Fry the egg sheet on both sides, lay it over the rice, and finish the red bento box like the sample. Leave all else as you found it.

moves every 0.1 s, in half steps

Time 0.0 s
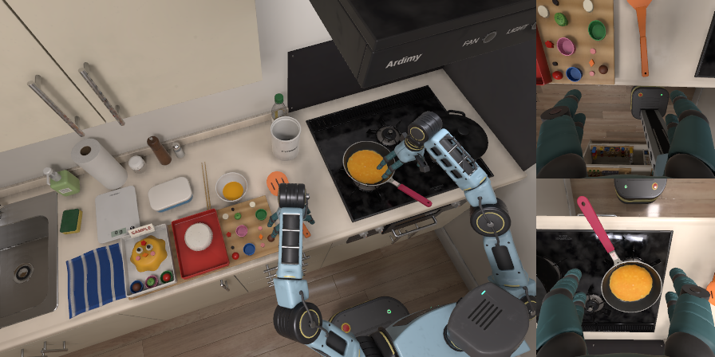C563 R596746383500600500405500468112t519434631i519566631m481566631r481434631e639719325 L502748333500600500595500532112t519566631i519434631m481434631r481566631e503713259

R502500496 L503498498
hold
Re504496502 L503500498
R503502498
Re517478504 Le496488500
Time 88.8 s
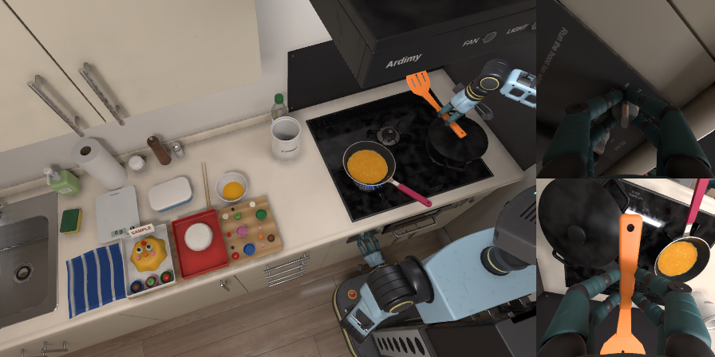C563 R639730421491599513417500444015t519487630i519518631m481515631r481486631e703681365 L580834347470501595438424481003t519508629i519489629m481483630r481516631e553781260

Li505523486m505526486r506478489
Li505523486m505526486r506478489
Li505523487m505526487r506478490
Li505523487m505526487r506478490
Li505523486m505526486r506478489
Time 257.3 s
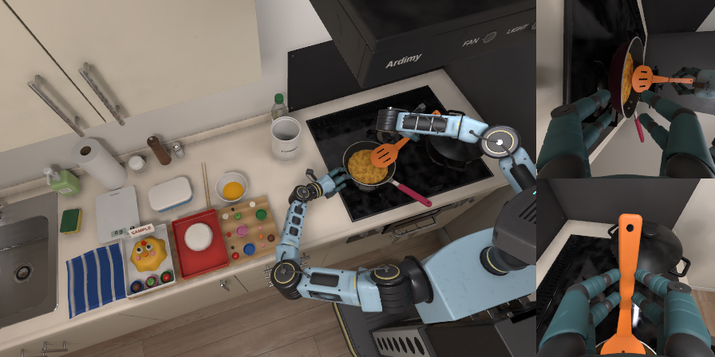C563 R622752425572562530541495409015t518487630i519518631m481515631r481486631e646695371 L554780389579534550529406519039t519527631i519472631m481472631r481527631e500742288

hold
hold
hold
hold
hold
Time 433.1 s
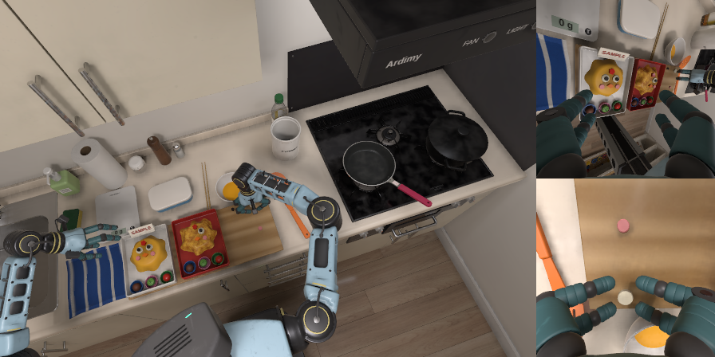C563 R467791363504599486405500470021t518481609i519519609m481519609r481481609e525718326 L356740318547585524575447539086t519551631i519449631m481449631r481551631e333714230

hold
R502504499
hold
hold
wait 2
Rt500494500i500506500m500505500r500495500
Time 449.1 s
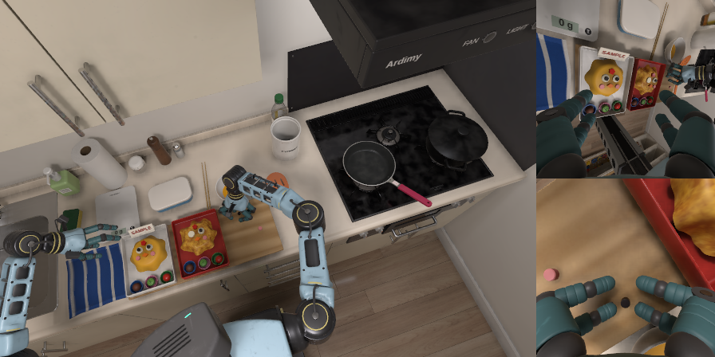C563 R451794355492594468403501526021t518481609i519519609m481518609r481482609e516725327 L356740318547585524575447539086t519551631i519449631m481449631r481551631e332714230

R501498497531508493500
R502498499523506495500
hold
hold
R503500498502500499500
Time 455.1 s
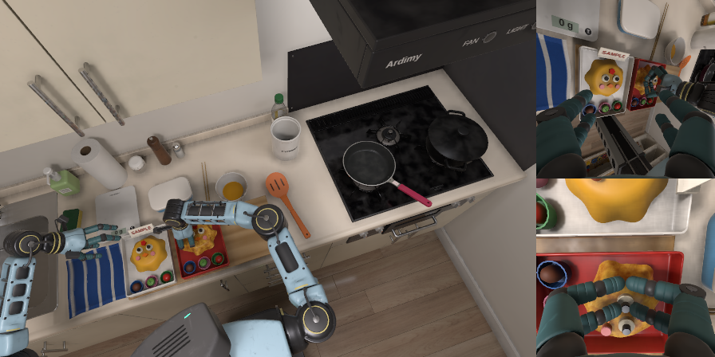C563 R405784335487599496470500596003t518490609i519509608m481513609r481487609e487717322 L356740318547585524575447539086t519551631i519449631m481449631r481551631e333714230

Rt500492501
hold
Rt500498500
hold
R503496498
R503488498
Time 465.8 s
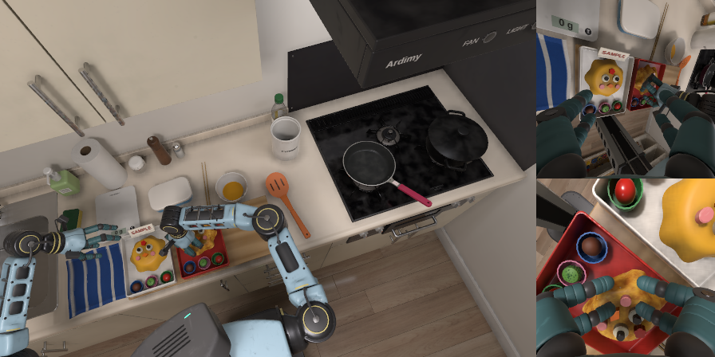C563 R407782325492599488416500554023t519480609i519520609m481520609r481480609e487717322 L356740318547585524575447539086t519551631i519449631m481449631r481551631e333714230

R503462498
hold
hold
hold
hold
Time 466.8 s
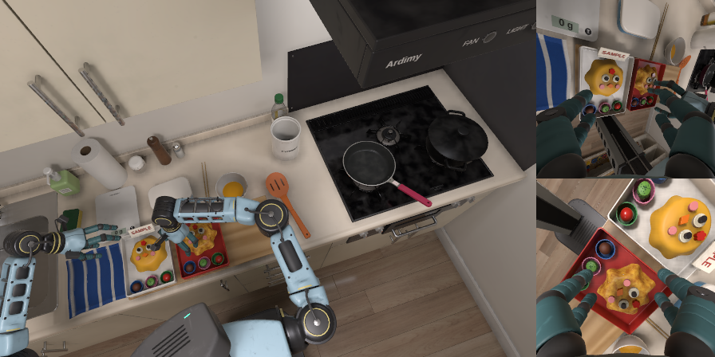C563 R407762323491599487416500554088t519448630i519551630m481551630r481448630e489709323 L356740318547585524575447539086t519551631i519449631m481449631r481551631e333714230

R511374465486500508500t500493502e516450500
R511390465486500508500t500497500
R510414470488500507500
R507448481
R504476491
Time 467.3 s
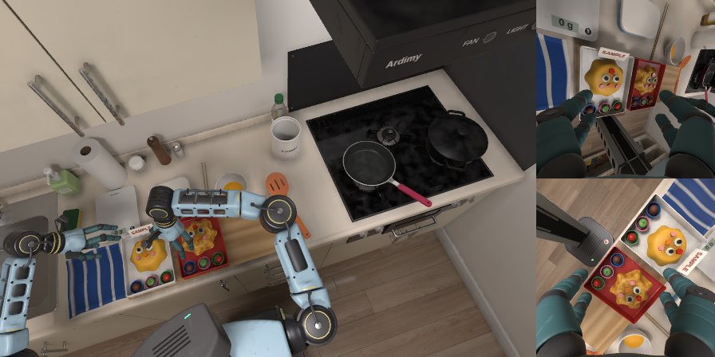C563 R409743318486597479416499554098t519443631i519557631m481557631r481443631e492701323 L356740318547585524575447539086t519551631i519449631m481449631r481551631e333714230

hold
hold
R503500498498500501500
hold
hold
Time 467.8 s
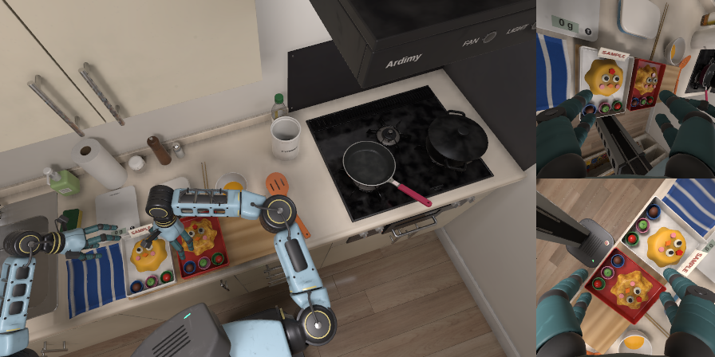C563 R409742317486597478416500554098t519443631i519557631m481557631r481443631e492701323 L356740318547585524575447539086t519551631i519449631m481449631r481551631e333714230

hold
hold
hold
R503498498
hold
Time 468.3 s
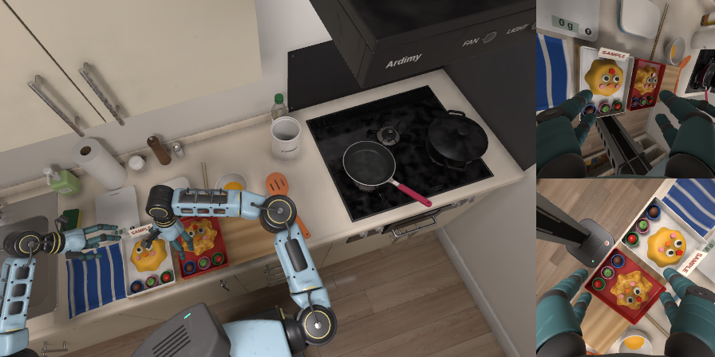C563 R409742317486597478416500554098t519443631i519557631m481557631r481443631e492701323 L356740318547585524575447539086t519551631i519449631m481449631r481551631e333714230

hold
hold
hold
hold
hold
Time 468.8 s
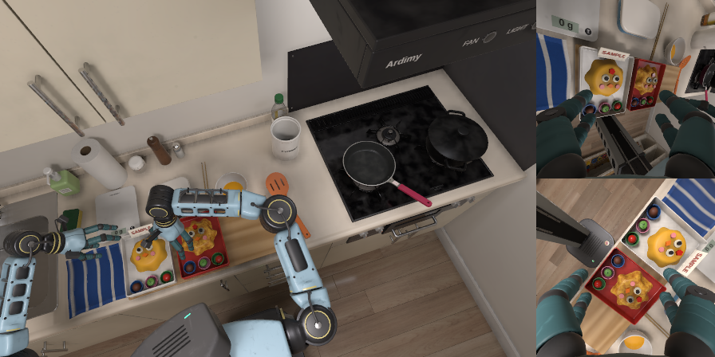C563 R409742317486597478416500554098t519443631i519557631m481557631r481443631e492701323 L356740318547585524575447539086t519551631i519449631m481449631r481551631e333714230

done
